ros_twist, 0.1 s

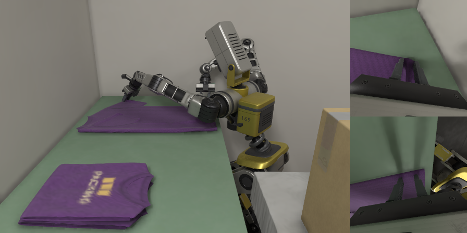R 289 -70 820, -24 30 -92, -77 -64 -1, 29. L 734 172 818, 63 8 -77, 14 -99 0, 27. Base. Camera -639 1148 1371, 64 -67 -38, -72 -69 -2

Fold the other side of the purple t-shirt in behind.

right_twist: {linear: {x: 0.007, y: 0.006, z: 0.005}, angular: {x: 0.00, y: 0.00, z: 0.00}}
right_gripper: {position: 0.023}
left_twist: {linear: {x: -0.004, y: 0.014, z: -0.010}, angular: {x: 0.00, y: 0.00, z: 0.00}}
left_gripper: {position: 0.022}
cmd_vel: {linear: {x: 0.000, y: 0.000}, angular: {z: 0.00}}
